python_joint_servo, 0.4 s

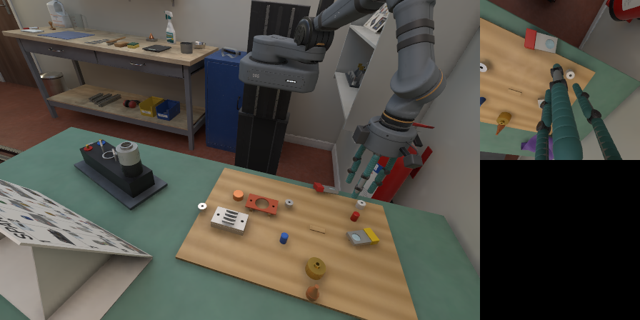R joints -69 37 51 94 -11 40 135, 459 361 90, 0 -1 -100, -92 38 0, 56. Torso joints 888. Base. Camera 1008 124 507, -78 -16 -60, -26 96 8
arm.servo_j([-1.212, 0.649, 0.897, 1.645, -0.194, 0.702, 2.353])
arm.gripper.move(0.056)
torso.move(0.888)
base.move(0.000, 0.000, 0.000)

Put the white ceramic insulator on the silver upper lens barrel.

arm.servo_j([-1.222, 0.594, 1.006, 1.565, -0.173, 0.656, 2.344])
